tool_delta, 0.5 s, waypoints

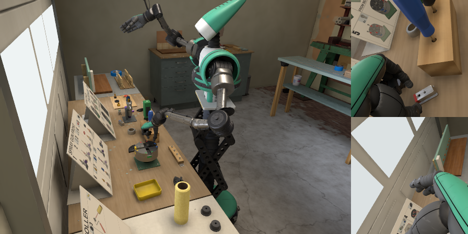R -302 199 1585, -72 51 -47, -48 11 87, 96, tips 15 -12 123, 21 106 124, 4 106 125, -13 107 122, -28 104 102. L -121 751 1218, 0 100 0, 78 0 -62, 17, tips 15 -24 124, 15 -69 126, 6 -43 74, -10 -40 66, -22 -39 60. Base. Camera 832, 1 45 89, 100 -3 0

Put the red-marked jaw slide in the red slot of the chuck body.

R500500500 L499485558499500503499t500500500i500500500m500500500r500500500l500500500 B500500500
